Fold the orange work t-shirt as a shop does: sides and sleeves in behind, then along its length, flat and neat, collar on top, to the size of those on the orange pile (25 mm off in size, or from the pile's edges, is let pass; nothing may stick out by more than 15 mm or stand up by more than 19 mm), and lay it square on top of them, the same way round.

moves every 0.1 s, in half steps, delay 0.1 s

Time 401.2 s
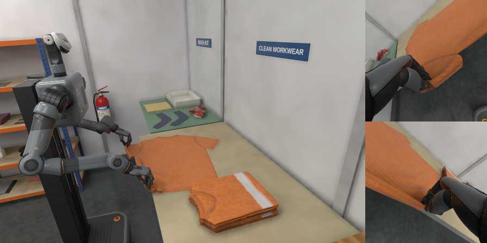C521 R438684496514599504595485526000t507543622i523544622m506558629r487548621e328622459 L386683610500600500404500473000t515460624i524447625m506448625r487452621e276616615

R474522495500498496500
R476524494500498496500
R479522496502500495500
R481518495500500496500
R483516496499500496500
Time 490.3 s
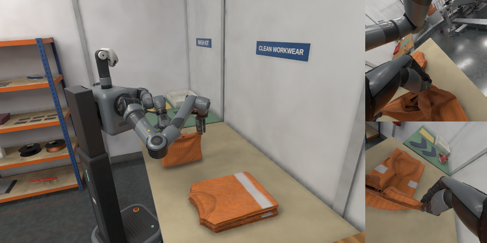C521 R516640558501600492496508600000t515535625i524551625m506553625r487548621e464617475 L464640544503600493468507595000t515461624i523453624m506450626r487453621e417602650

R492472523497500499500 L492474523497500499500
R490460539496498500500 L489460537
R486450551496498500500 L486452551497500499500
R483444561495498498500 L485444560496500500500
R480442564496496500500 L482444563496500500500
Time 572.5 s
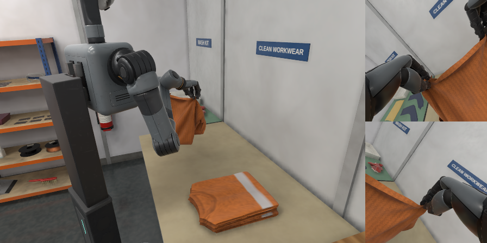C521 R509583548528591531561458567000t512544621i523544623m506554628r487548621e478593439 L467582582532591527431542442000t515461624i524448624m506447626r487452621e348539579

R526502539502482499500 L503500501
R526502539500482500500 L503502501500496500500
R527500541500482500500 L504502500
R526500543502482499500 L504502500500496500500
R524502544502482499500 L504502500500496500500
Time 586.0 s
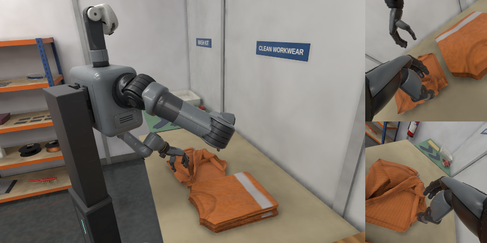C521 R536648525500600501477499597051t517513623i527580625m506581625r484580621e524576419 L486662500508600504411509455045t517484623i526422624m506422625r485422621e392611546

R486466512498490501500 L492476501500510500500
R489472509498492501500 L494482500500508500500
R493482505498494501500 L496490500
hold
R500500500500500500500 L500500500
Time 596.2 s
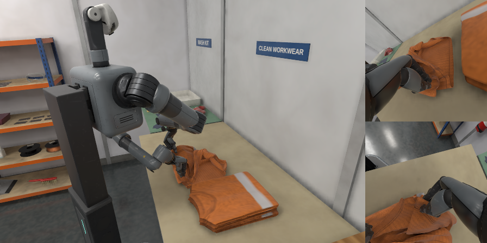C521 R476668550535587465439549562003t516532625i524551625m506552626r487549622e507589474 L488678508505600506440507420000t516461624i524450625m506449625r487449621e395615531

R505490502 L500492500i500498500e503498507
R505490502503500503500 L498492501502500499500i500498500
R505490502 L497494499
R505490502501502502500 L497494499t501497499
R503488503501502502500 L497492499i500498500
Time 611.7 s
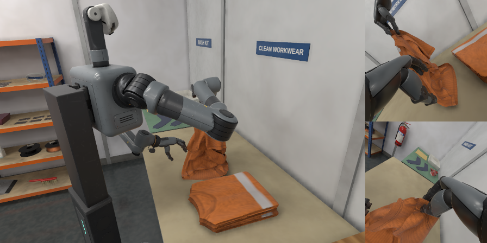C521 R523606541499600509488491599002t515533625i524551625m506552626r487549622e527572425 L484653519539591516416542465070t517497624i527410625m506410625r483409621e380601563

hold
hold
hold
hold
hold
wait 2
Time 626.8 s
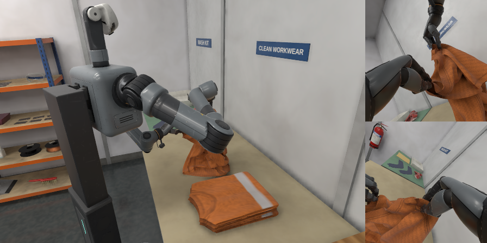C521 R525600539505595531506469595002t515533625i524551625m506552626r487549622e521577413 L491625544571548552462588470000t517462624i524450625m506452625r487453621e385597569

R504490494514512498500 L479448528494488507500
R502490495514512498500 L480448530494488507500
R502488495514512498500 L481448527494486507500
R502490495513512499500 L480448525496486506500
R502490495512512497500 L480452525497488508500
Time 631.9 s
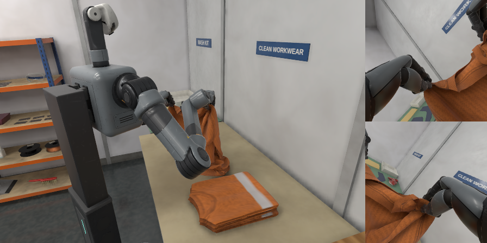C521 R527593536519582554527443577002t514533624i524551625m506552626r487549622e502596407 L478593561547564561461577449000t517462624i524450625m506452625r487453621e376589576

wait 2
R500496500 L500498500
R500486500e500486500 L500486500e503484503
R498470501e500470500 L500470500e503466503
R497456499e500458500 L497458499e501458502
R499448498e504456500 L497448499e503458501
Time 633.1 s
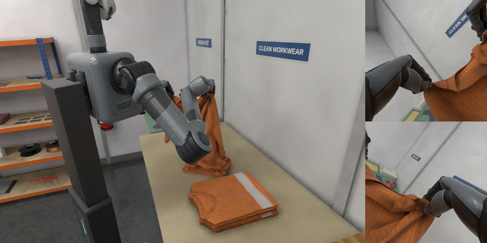C521 R527577536519582554527443577002t514533624i524551625m506552626r487549622e503581407 L478577561547564561461577449000t517462624i524450625m506452625r487453621e377574576

R500476500e492466497 L498476501e497464499
Re493484499
L500498500
hold
R500496500
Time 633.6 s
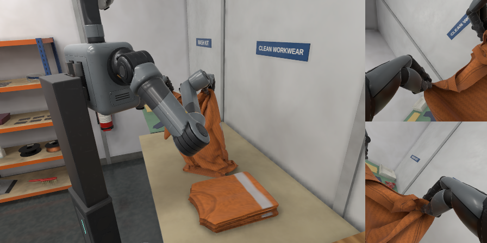C521 R527572536519582554527443578002t514533624i524551625m506552626r487549622e502575407 L478572561547564561461577449000t517462624i524450625m506452625r487453621e376567576

hold
hold
hold
hold
hold
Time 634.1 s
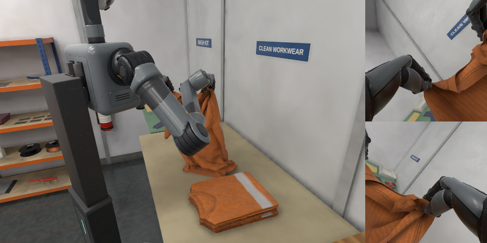C521 R527572536519582554527443577002t514533624i524551625m506552626r487549622e502575407 L478572561547564561461577449000t517462624i524450625m506452625r487453621e377567576

hold
R500486500502500499500 L499486498
R500472500506500498500 L499472498502498499500
R499462498506500498500 L499464498503498497500
R501460497506500498500 L499460498505498496500
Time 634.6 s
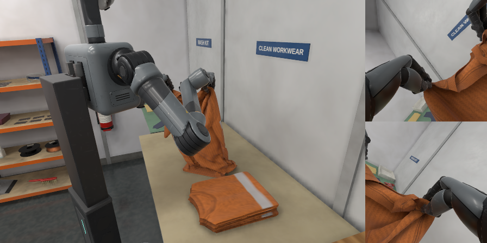C521 R527569536520581556526441576002t514533624i524551625m506552626r487549622e502574407 L478569561546564562461577450000t517462624i524450625m506452625r487453621e377567576

R501456497507500497500 L500454500506498498500e510504498
R502450499509502496500 L500450500505498496500e508516488
R500446500509502496500 L499448498507498495500e506528478
R500444500510500498500 L499444498507498495500e510536470
R499442498510500498500 L500440500507498495500e515530472
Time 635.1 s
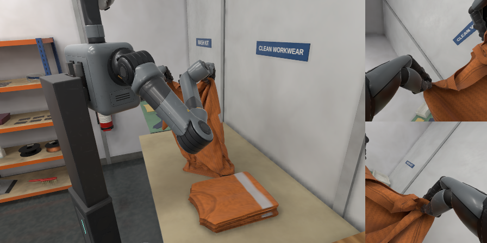C521 R528556536522576561525435572002t514533624i524551625m506552626r487549622e505573409 L478556561547559565465581453000t517462624i524450625m506452625r487453621e380570574

R501440497509500496500 L500440500507496495500e522526474
R502438499509500496500 L499440498507496495500e528522478
R502438499509500496500 L501440497507498495500e533514487
R502440499509500496500 L502438499507498495500e536516483
R502440499511500496500 L500440500507498495500e537514481
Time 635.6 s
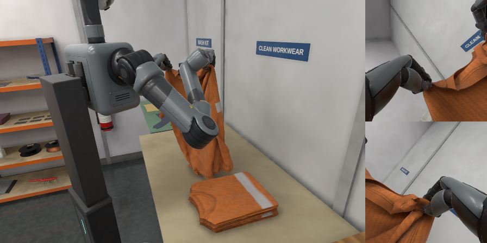C521 R528538537524569568523428565002t514533624i524551625m506552626r487549622e510570413 L479538561548553570470585457000t517462624i524450625m506452625r487453621e389578567

R499442498509500496500 L499442498507498495500e537514481
R499442498509500496500 L499444498507498495500e541512479
R500446500509500496500 L499446498507498495500e540502488
R500448500510500498500 L500448500507498495500
R502452499508500499500 L500454500505498496500
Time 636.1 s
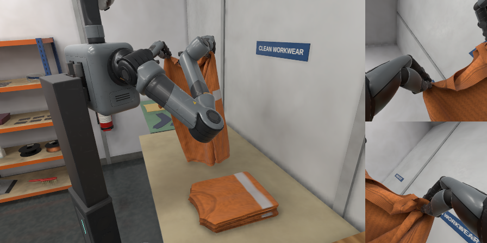C521 R529524537526563573521422559002t514533624i524551625m506552626r487549622e514567416 L479524561549547573474588461000t517462624i524450625m506452625r487453621e397580563

R500458500507500497500 L500458500505498496500e537498490
R500464500 L500462500505498496500e532506478
R499468498506500498500 L499468498e526502483
R499480498 L499482498e515498494
L499494498502500499500
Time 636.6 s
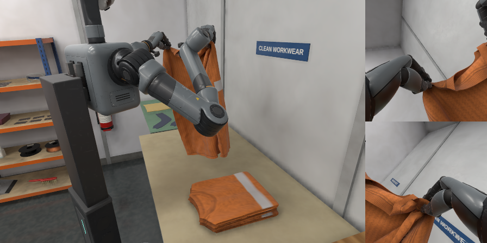C521 R529512537527557577519418554002t514533624i524551625m506552626r487549622e518564420 L479512561549543576477590464000t517462624i524450625m506452625r487453621e407579560

hold
L498500501
hold
hold
hold
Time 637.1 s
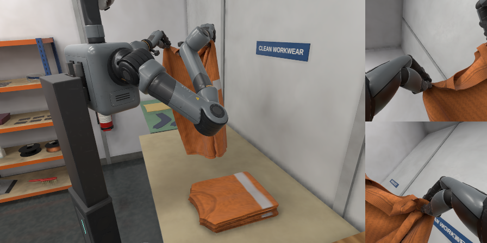C521 R529512537527557577519418554002t514533624i524551625m506552626r487549622e518565420 L479512561549542576477591464000t517462624i524450625m506452625r487453621e407579560

L497500499
hold
hold
hold
hold
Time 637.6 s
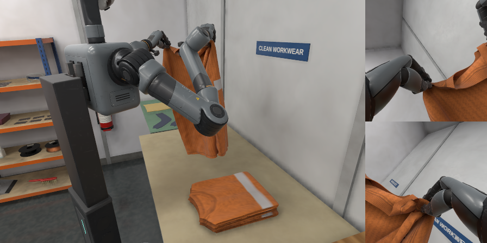C521 R529512537527557577519418554002t514533624i524551625m506552626r487549622e518565420 L478512561549542576477591464000t517462624i524450625m506452625r487453621e407579560

hold
hold
hold
hold
hold
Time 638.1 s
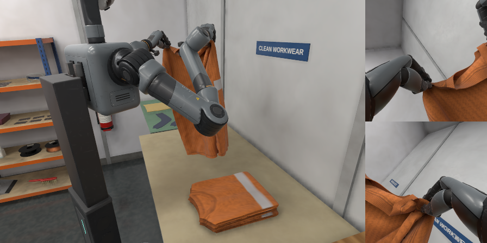C521 R529512537527557577519418554002t514533624i524551625m506552626r487549622e518565420 L479512561549542576477591464000t517462624i524450625m506452625r487453621e407579560

hold
hold
hold
hold
hold
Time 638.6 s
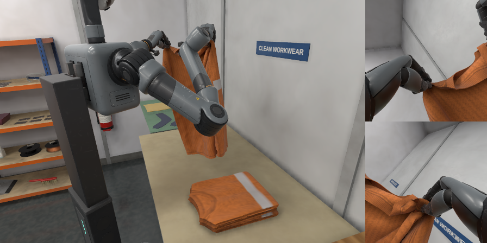C521 R529512537527557577519418554002t514533624i524551625m506552626r487549622e518565420 L479512561549542576477591464000t517462624i524450625m506452625r487453621e407579560

hold
hold
hold
hold
hold
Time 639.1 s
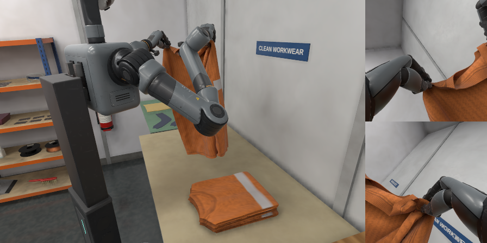C521 R529512537527557577519418554002t514533624i524551625m506552626r487549622e518565420 L479512561549542576477591464000t517462624i524450625m506452625r487453621e407579560

hold
hold
hold
hold
hold
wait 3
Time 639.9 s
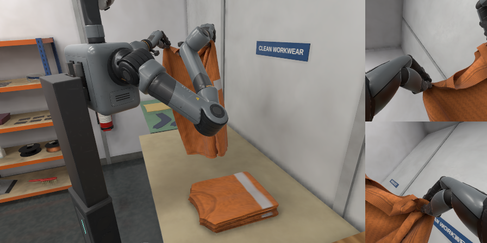C521 R529512537527557577519418554002t514533624i524551625m506552626r487549622e518565420 L479512561549542576477591464000t517462624i524450625m506452625r487453621e407579560

hold
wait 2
R524498484502500499500 L516498464503500497500
R547498468504500499500 L533496426507500495500
R557500460504500499500 L540496413509500496500e566494461
R556498458504500499500 L540496413507500497500
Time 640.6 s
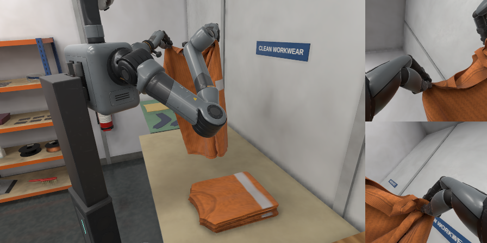C521 R537512532528555578518417552002t514533624i524551625m506552626r487549622e516563413 L484512549550538578480593468000t517462624i524450625m506452625r487453621e417578555

R548496464e491480456 L537498420507500495500
R540498471502502499500e491482461 L532498429505502496500
R534498478 L527498438504502499500
R532498478501500497500 L526500442504502499500
R532498478 L528500441e539480474
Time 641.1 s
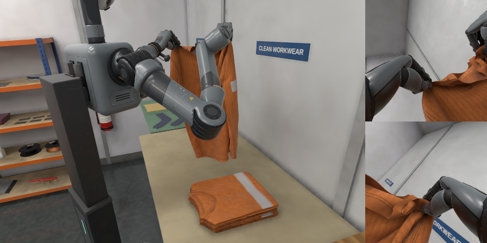C521 R547511524529554579518416551002t514533624i524551625m506552626r487549622e514559404 L492511531551533580482594472000t517462624i524450625m506452625r487453621e428575547

R532500477502500499500 L529498443502502499500e546464490
R530500477 L528498446e548456496
R525500481 L526500451e543458494
R518498486 L520500458500500500500e537462491
R514500488 L516502464e533464491
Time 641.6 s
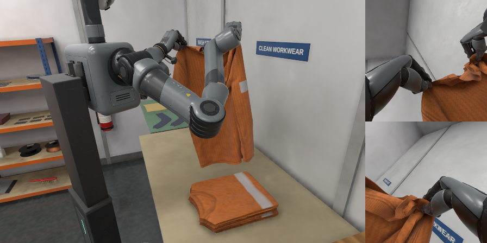C521 R556511518529553580518415550002t514533624i524551625m506552626r487548622e513554397 L500511517552531580483595474000t517462624i524450625m506452625r487453621e440566542

R514510488498498501500 L514512466e525472492
R514522488496494501500 L515522468498502501500e513490484
R513536490496492501500 L515536472496502501500e499512477
R509548496494490502500 L510546481495500504500e489524478
R501554513492488501500 L501552497493500505500
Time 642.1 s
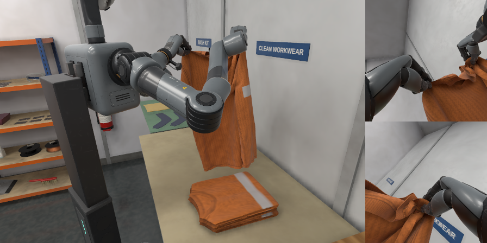C521 R559517515524555580516417553002t514533624i524551625m506552626r487548622e511547391 L504518508552533579482594472000t517462624i524450625m506452625r487453621e445562539

R495558530492490501500 L495556515491500504500
R490560545492492501500 L493560531491500506500
R489560552490490502500 L490562540491500506500
R492558549490492502500 L490560540491500506500
R490554540492492501500 L491554536491500506500e446546505
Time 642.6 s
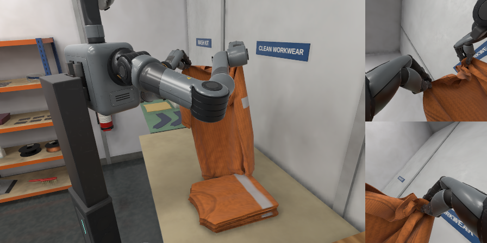C521 R558534525516562577512421561002t515533625i524551625m506552626r487548622e514541392 L503534514550541576478591466000t517462624i524450625m506452625r487453621e437570541

R488552535494492500500 L491552532491498506500e436556487
R489548532494494500500 L489550530493498505500e433554479
R489548537494496502500 L487548533493498505500e436544487
R489550541496496501500 L490550539493498503500e447528502
R489550543496496500500 L489550543493496503500
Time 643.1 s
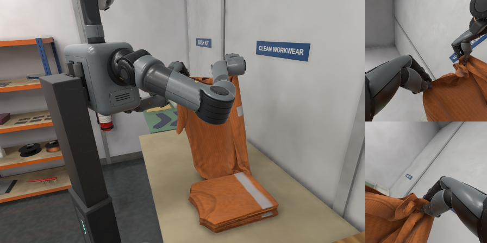C521 R555548535511566574510425566002t515533625i524551625m506552626r487548621e519546400 L500548523547549573473587459000t517462624i524450625m506452625r487453621e420583539

R489550543496498500500 L490550545493498505500
R489550543m500491496 L491550542493498505500
R489550541498500501500 L489550541493498505500
R489548541496498500500 L487548542493498505500
R487548544496498500500i499487495 L487548544493498503500e452510509
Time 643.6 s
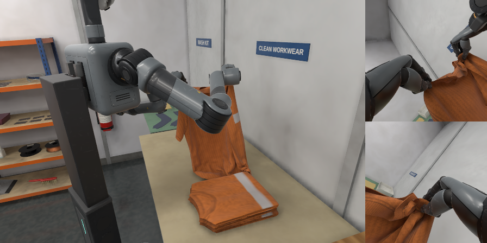C521 R552564548509569571508428569002t515533625i524551625m506552626r487548621e519560414 L497564536543556571471583452000t517462624i524450625m506452625r487453621e405587545

R488546546 L490550545493496503500e447514496
R488548546498500501500 L488550546493496505500e451510500
R488548546496500500500 L488548546495498504500
R489550548 L488548546494498502500
R488548550498498501500 L488548550493498503500
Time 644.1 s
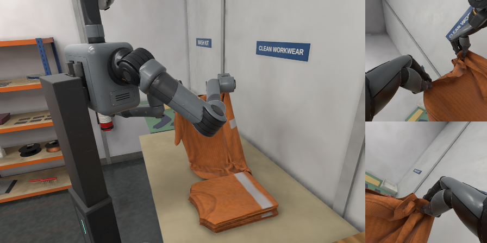C521 R549577560508571569508430571002t515533625i524550625m506552626r487548621e517567424 L494576548540561569469579447000t517462624i524450625m506452625r487453621e395589546

R487548548498498501500 L488550550493498505500
R488546550497500499500 L488548550495496504500
R488548550497500499500 L487548548494496502500
R488546550498500501500 L486546551493498503500
R486546551498500501500 L487548553493498505500e471490520
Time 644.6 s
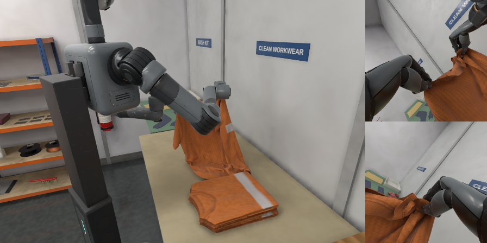C521 R546591575507573568508432573002t515533625i524550625m506552626r487548621e514572441 L491591563536567565468574441000t517462624i524450625m506452625r487453621e383588551

R485548554 L487546553495496504500e478490520
R487546555 L487546555494496502500
R487546555497500499500 L487548555494496502500
R486548555 L486546555494498502500
R485546558 L486546555494498502500
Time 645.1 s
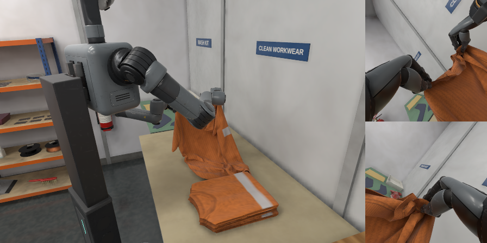C521 R542603588507574567507433574002t515533625i524550625m506552626r487548621e512573453 L488603577532571563468571437000t517462624i524450625m506452625r487453621e378586554

R483546559500500500500 L486546557494496502500
R483548561498500501500 L487546559494496502500
R487546555 L486542557497496503500e490488517
R496524534 L490526534
L497508510498500501500
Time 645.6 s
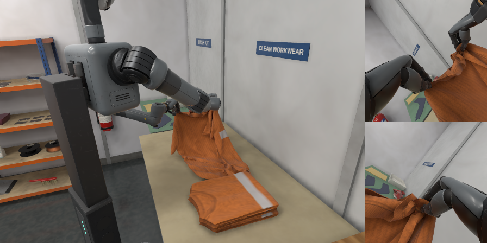C521 R538616604506575566507433574002t515533625i524550625m506552626r487548621e510565474 L484616592528574561469567433000t517462624i524450625m506452625r487453621e374583558

R501498497
L500496494
hold
hold
R497502503
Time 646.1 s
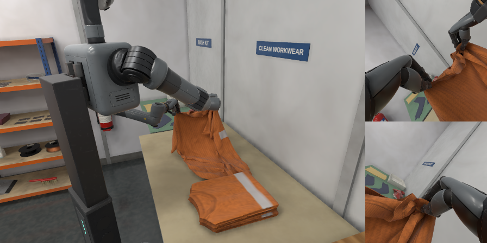C521 R539616604507575566507433574002t515533625i524550625m506552626r487548621e509563476 L484616592528575560468567433000t517462624i524450625m506452625r487453621e374583558

R497502503 L499500503
L500500500
hold
hold
hold
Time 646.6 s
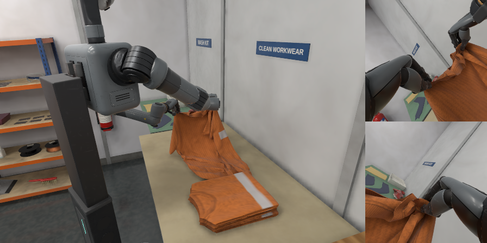C521 R538616604507575566507433574002t515533625i524550625m506552626r487548621e509563477 L484616592528575560468567432000t517462624i524450625m506452625r487453621e374583558

hold
hold
hold
hold
hold
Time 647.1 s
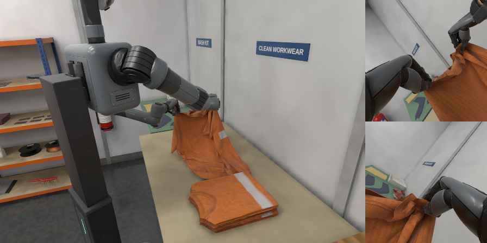C521 R538616604507575566507433574002t515533625i524550625m506552626r487548621e509563477 L484616592528575560468567432000t517462624i524450625m506452625r487453621e374583558

hold
hold
hold
hold
hold
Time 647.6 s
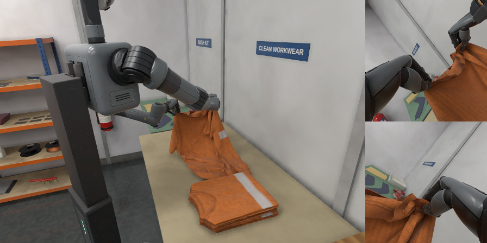C521 R538616604507575566507433574002t515533625i524550625m506552626r487548621e509563477 L484616592528575560468567432000t517462624i524450625m506452625r487453621e374583558

hold
hold
hold
hold
hold
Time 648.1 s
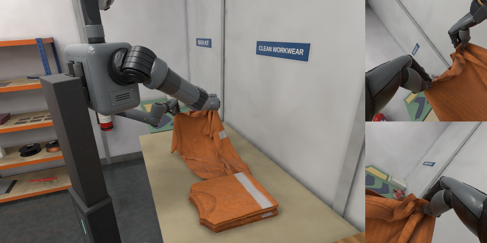C521 R538616604507575566507433574002t515533625i524550625m506552626r487548621e509563477 L484616592528575560468567432000t517462624i524450625m506452625r487453621e374583558

hold
hold
hold
hold
hold
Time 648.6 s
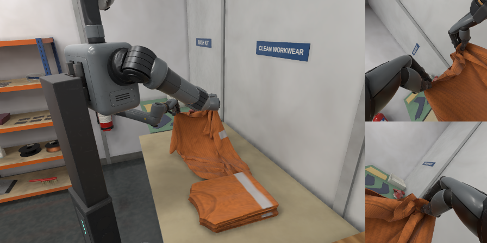C521 R538616604507575566507433574002t515533625i524550625m506552626r487548621e509563477 L484616592528575560468567432000t517462624i524450625m506452625r487453621e374583558

hold
hold
hold
hold
hold
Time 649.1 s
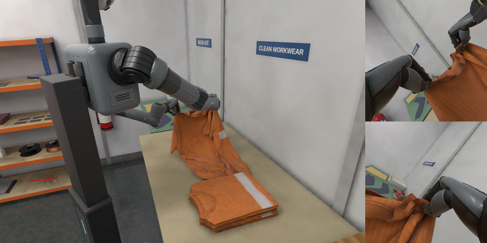C521 R538616604507575566507433574002t515533625i524550625m506552626r487548621e509563477 L484616592528575560468567432000t517462624i524450625m506452625r487453621e374583558

hold
hold
hold
hold
hold
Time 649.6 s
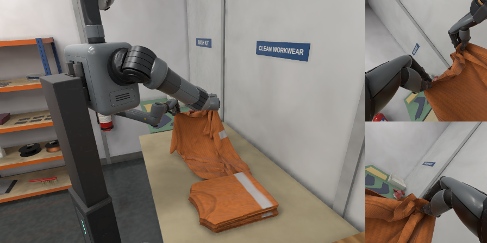C521 R538616604507575566507433574002t515533625i524550625m506552626r487548621e509563477 L484616592528575560468567432000t517462624i524450625m506452625r487453621e374583558

hold
hold
hold
hold
hold
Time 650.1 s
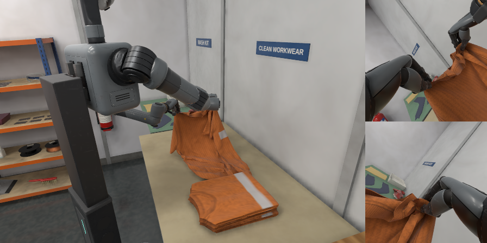C521 R538616604507575566507433574002t515533625i524550625m506552626r487548621e509563477 L484616592528575560468567432000t517462624i524450625m506452625r487453621e374583558

hold
hold
hold
hold
hold
hold
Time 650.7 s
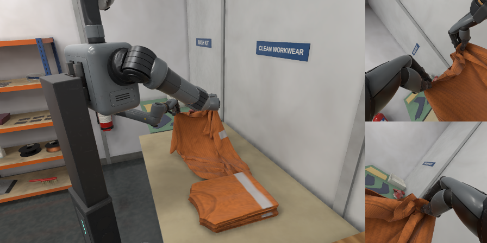C521 R538616604507575566507433574002t515533625i524550625m506552626r487548621e509563477 L484616592528575560468567432000t517462624i524450625m506452625r487453621e374583558

hold
hold
L500498500
R500498500
Re502510495 Le499506503
Re503520490 Le497512503
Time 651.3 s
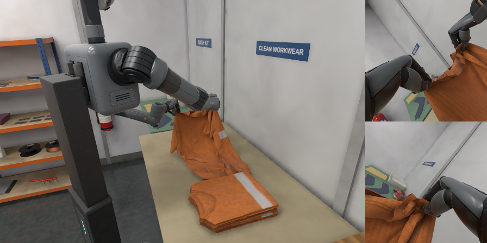C521 R538616604507575566507433574002t515533625i524550625m506552626r487548621e509563477 L484616592528575560468567432000t517462624i524450625m506452625r487453621e374583558

Re502528488 Le497516503
R500496500e499532487 Le497518503
Re497538488 Le497522503
Re496542489 Le497526503
Re494546490 Le498528505
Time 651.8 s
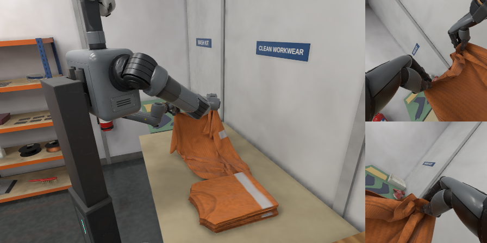C521 R538616604507575566507434574002t515533625i524550625m506552626r487548621e509571474 L484616592528575560468567432000t517462624i524450625m506452625r487453621e374587559

R502498499502500499500e494548490 L500498500e499530507
Re494550491 Le499532507
Re495550493 Le498536505
R499496498e495550493 Le500536506
Re496548495 Le500536506
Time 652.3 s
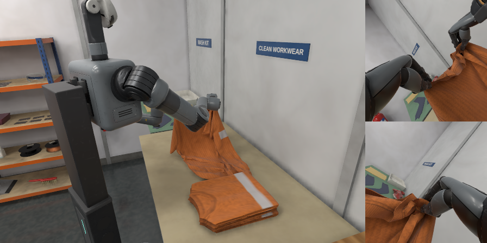C521 R539616604507574567507433574002t515533625i524550625m506552626r487548621e507584471 L484616592528575560468567432000t517462624i524450625m506452625r487453621e373596561

Re499544498 Le502536506
Re499542498 Le502536506
Re502540499 Le503536507
Re502538499 Le505536507
Re503538501 Le505536507
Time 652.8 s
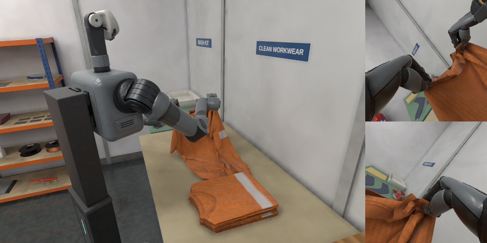C521 R538616604506574567507433574002t515533625i524550625m506552626r487548621e507596471 L484616592528575560468567432000t517462624i524450625m506452625r487453621e374606563

Re504536500 Le505536507
R499500498e504536500 Le507536506
Re504534500 L498500501e507536508
Re505534502 Le509536507
Re506532504 Le509536507
